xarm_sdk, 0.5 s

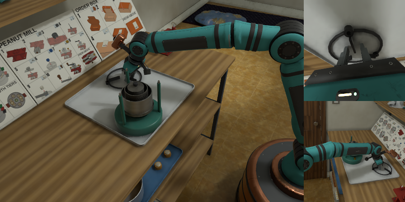R 944 78 26, 38 -6 -92, 18 98 0, 34. Camera 411 921 751, 33 -67 -67, -91 -41 -4
arm.set_servo_cartesian([944.0, 78.1, 25.5, 179.7, 22.4, 169.8])
arm.set_gripper_position(259)

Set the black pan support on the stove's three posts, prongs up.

arm.set_servo_cartesian([943.5, 78.3, 25.3, 179.7, 22.4, 169.8])
arm.set_gripper_position(0)
